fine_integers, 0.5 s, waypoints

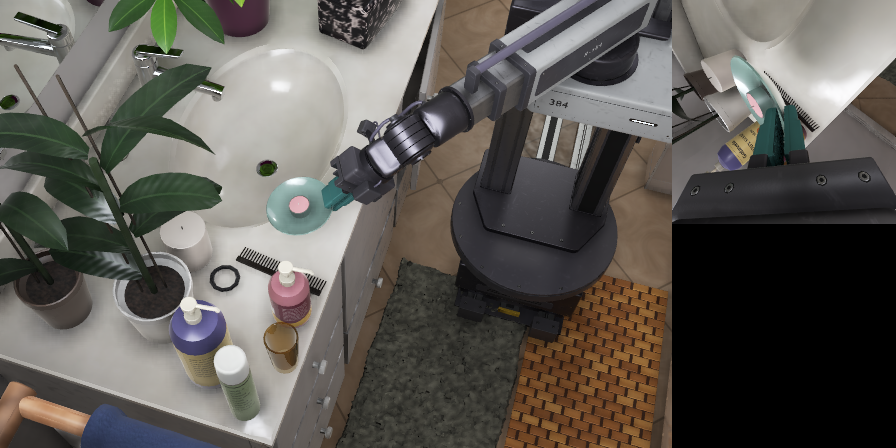R 503 -379 109, 33 -62 -72, -33 63 -70, 6. Base. Camera 1242 -103 1257, -51 -19 -84, -31 95 -2
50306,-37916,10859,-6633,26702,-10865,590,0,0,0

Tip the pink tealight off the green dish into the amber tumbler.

50301,-37905,16689,-6635,26697,-10881,0,-10,0,0
